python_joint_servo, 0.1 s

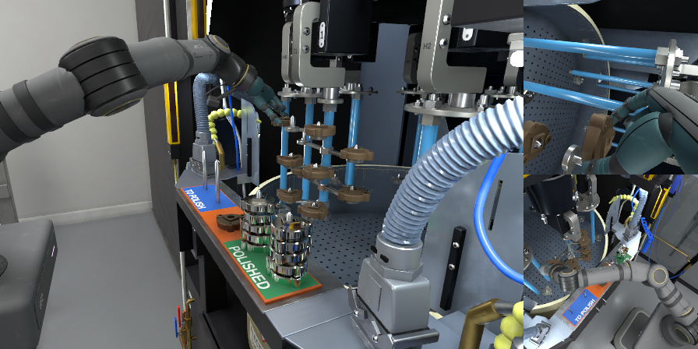R joints 17 65 86 68 -113 65 5, 674 155 1059, 45 -55 -70, 77 64 0, 31, tips 13 9 105, 14 69 106, 5 37 53. Torso joints 524. Base. Camera 283 -549 1163, 41 86 -29, 90 -43 1
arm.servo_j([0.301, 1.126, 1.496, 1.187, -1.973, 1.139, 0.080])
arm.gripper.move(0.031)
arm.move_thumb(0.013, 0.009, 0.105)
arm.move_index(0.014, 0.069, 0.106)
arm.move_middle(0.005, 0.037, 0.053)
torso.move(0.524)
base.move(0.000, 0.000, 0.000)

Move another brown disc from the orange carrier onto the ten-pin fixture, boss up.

arm.servo_j([0.313, 1.147, 1.488, 1.112, -1.953, 1.086, 0.002])
arm.gripper.move(0.016)
arm.move_thumb(0.014, 0.030, 0.102)
arm.move_index(0.015, 0.050, 0.102)
